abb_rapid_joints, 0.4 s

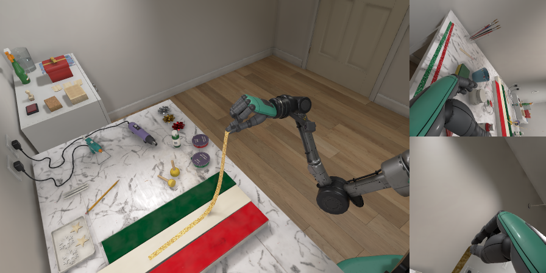R joints 40 25 61 119 -125 73 149, 452 -585 1122, 87 -20 -46, 45 -9 89, 0, tips 14 40 125, 17 52 126, 6 44 68, -10 41 61, -21 40 55. L joints 10 25 1 121 82 -55 62, 497 90 908, 0 -100 6, -93 2 37, 96, tips 15 12 123, 21 -106 124, 4 -106 125, -13 -107 122, -28 -104 102. Torso joints 162. Camera 762 -170 1583, -35 -64 -68, -84 54 -8
T_ROB_R: MoveAbsJ [39.7,24.6,60.9,118.5,-125.1,72.7,149.1], vmax, fine, tool0;
T_ROB_R: g_MoveTo 0.0;
T_ROB_R: Set_thumb [14.3,40.0,125.0];
T_ROB_R: Set_index [17.0,52.1,125.9];
T_ROB_R: Set_middle [6.3,43.7,68.3];
T_ROB_R: Set_ring [-9.5,41.0,60.5];
T_ROB_R: Set_little [-21.2,40.4,55.1];
T_ROB_L: MoveAbsJ [10.5,24.5,0.7,121.2,81.8,-54.6,61.5], vmax, fine, tool0;
T_ROB_L: g_MoveTo 96.0;
T_ROB_L: Set_thumb [15.1,12.0,123.1];
T_ROB_L: Set_index [21.1,-105.6,124.2];
T_ROB_L: Set_middle [4.0,-106.2,125.3];
T_ROB_L: Set_ring [-12.6,-106.9,121.5];
T_ROB_L: Set_little [-28.1,-104.4,102.2];
Set_torso [162.2];

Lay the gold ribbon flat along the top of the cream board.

T_ROB_R: MoveAbsJ [30.5,14.4,75.3,124.5,-114.0,77.5,139.1], vmax, fine, tool0;
T_ROB_R: Set_thumb [15.5,47.0,122.8];
T_ROB_R: Set_index [17.8,46.1,124.0];
T_ROB_R: Set_middle [6.3,43.7,68.6];
T_ROB_R: Set_ring [-9.6,41.1,60.7];
T_ROB_R: Set_little [-20.5,40.1,55.4];
